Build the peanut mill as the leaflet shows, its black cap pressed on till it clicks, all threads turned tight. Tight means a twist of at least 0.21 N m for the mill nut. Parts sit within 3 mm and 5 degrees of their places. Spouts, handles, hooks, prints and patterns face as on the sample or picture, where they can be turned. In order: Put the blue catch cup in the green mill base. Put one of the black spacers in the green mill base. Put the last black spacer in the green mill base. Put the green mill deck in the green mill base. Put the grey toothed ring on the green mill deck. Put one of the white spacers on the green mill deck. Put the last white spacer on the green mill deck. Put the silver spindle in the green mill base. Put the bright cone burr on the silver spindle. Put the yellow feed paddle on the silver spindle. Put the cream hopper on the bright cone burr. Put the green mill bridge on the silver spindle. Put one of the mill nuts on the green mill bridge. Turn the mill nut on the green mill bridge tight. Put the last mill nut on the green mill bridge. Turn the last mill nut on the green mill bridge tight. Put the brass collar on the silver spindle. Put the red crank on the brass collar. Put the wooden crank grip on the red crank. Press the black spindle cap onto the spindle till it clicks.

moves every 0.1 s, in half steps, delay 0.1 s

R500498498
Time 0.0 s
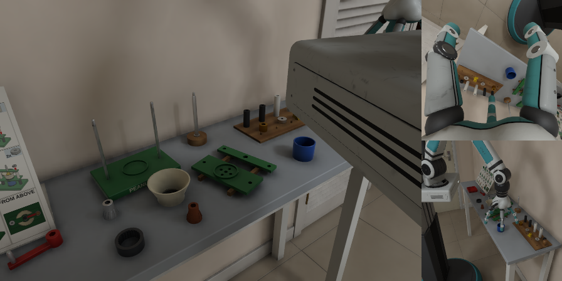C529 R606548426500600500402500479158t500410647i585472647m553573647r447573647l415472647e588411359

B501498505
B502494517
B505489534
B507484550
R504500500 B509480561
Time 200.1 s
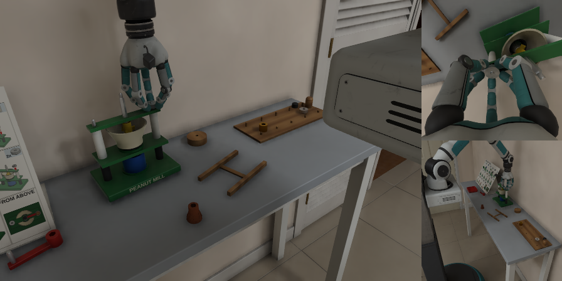C529 R461564414501600500422501563026t500480647i520493648m513517647r488517648l480494647e526437369

R502502500500574502500t500501500i498501499m499499500r502498499l501500500
R504502500500558502500t500506496i490505494m494493495r506490494l509501495
R504500500500532500500t500512493i482507490m488487490r511484490l518503490
R502498500500540500500t500516490i478509486m484483486r513480486l522505486
R502498500500560500500t500516491i479508487m483484487
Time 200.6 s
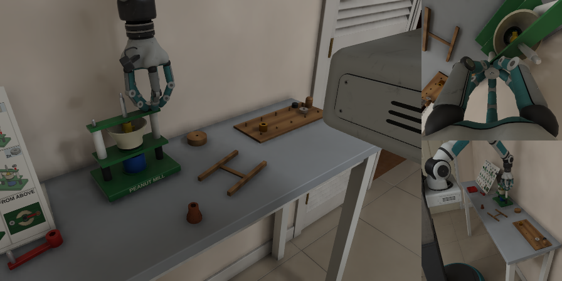C529 R461564414501600500460501592023t500481646i518493647m514514647r490516647l482494646e526437370

R502498500500556500500m483485487r511481487
R502498500500540500500t500515492m482486487l519505488
R502498500500530502500i480509488r510480487
R502498500500526502500
R502498500500526500500m481487487l520504488
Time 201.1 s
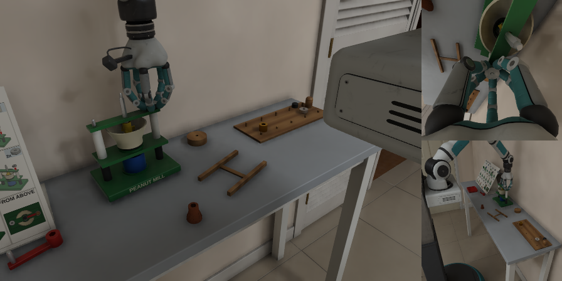C529 R461565414500600499496501600023t500481646i518493646m515514646r491517647l482495646e526437370

R502498500500528500500
R502498500500528500500m480488487r509479487l520503488
R502498500500528500500
R504498500500492500500
hold
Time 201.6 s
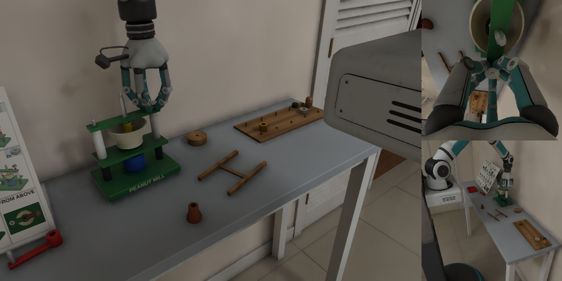C529 R461565414500600499511501599023t500481646i518493646m514515646r490516647l482494646e526437370

hold
hold
Rm481487488l520507488
R504498500500508500500
R504498500500526500500
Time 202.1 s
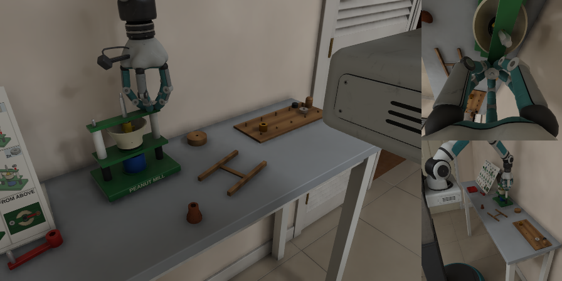C529 R461565414500600499508501600023t500481646i518494646m513515646r489515647l482493646e526437370

R504498500500540500500
R504498500500546500500
R504498500500538500500
R502498500500492500500i481509488m480487486r508479487l520505488
R502498500
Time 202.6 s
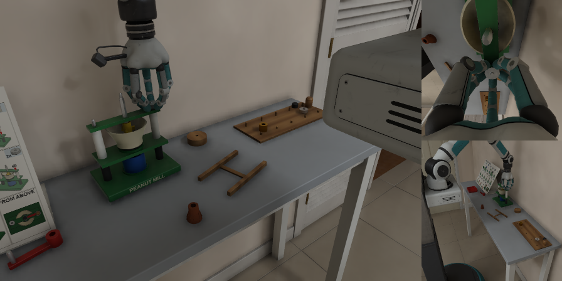C529 R461564414500600499530501595023t500481646i518493647m509518646r490516647l483494646e526437370

Ri481510488m486483487l519505488
Ri480509488m493482490r509480488l519507488
Rm494481490
Rt500512494i485507492m494486493r507485492l514506492
R502496500t500504498i495502498m498495498r502494498l505502498
R502492500t500499500i500500499m499500500r499500500l500499500
Ri500500499m500500499l500499500
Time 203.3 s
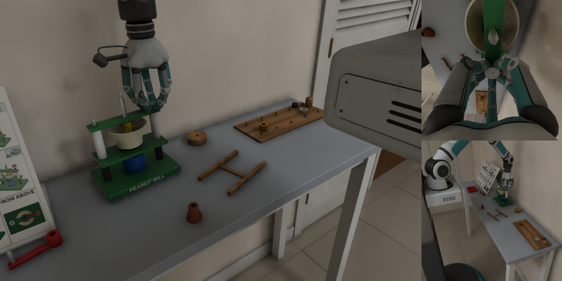C529 R461564414500600499526501596025t500480647i519493647m506520646r489517647l481493647e526437370

Rt500500499i500500499m500501499r500500499l500500499
Rt500500499i501500500r500500499l500500499
Rt500498499i503499500m502502499r499502499l498500499
Rt500493500i506498500m507505500r495506499l493499499
R504494500t500492500i507498500m509504501r494507499l491498500
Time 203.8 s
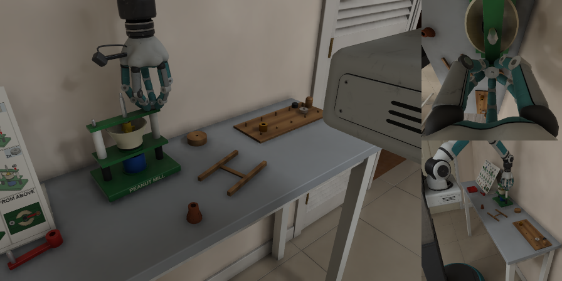C529 R461564414500600499526501596031t500476646i523492647m508522645r487519646l478492646e527437370

R504478500i505499500m508502501r496505500l494499500
R510460503500498500500t500498500m505500501l497499501
R534452517500490500500
R563458537500480500500m502500501
R585476551500466500500
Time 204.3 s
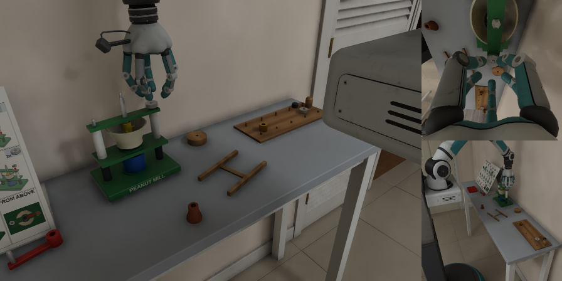C529 R467555418500600500519500598043t500471646i527491647m516524646r483524646l472491647e532431369

R593494556500454500500
R595508556500448500500
R593512556500448500500
R593516554500448500500
R595518554500448500500
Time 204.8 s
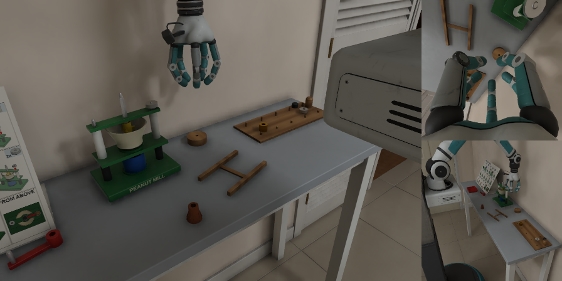C529 R492557433500600499474501597043t500471646i527491647m517524647r483524646l472491647e543427376

R595520556500448500500
R593522556502448500500
R591524556502448500500
R593526554500446498500
R593528554500446500500
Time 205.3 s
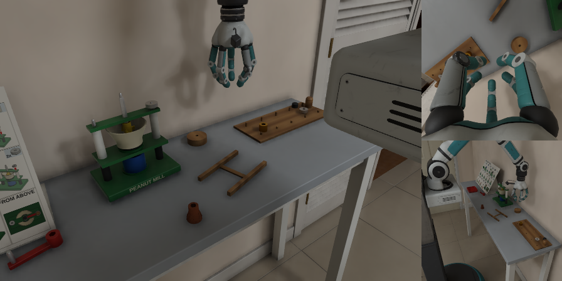C529 R516564448500600499432501574043t500471646i527491647m517524647r483524646l472491647e553429386

R591530554502448500500
R591532552502448500500
R589532553500448500500
R589534553500448500500
R589534553502448500500
